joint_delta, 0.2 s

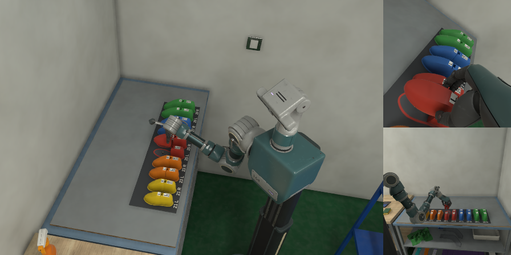R joints -16 15 67 105 -13 -95 71, 89 -635 144, 7 -7 -100, -70 -71 0, 36, tips 15 21 124, 24 73 125, 7 70 125, -10 43 56, -22 42 51. Torso joints 903. Base. Camera 873 513 1519, -46 -57 -68, -81 58 7

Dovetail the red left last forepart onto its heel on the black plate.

R501493489489489517507485t504536488i498481495m499483494r500500500l500500500
